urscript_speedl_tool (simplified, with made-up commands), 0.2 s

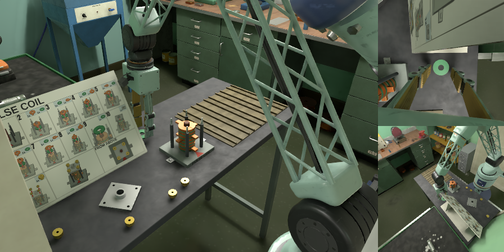R -171 663 992, -4 100 -3, -59 0 80, 70. Base. Camera 693, 0 55 83, 100 0 0

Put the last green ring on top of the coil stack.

speedl(in_tool([0.001, -0.005, 0.025, 0.00, 0.00, 0.00]), a=5)
rq_move(153)
set_base([0.000, 0.000, 0.00])
